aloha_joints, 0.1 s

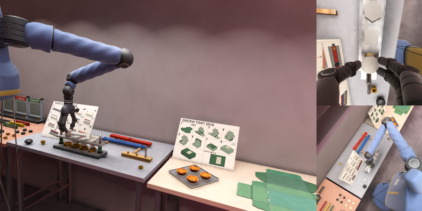R joints 81 51 -114 130 -69 -24 -5, 480 -255 943, -1 0 -100, -99 17 1, 39, tips 0 -31 176, 15 30 178, -15 30 178. Torso joints 925. Base. Camera -900 -1172 1419, 96 20 -17, 22 -97 7
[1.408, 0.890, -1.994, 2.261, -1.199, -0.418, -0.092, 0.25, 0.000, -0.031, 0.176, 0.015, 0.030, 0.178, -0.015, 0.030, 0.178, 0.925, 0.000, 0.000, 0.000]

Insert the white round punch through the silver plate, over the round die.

[1.402, 0.892, -1.994, 2.256, -1.193, -0.423, -0.099, 0.16, 0.000, -0.017, 0.172, 0.015, 0.019, 0.175, -0.015, 0.018, 0.175, 0.925, 0.000, 0.000, 0.000]
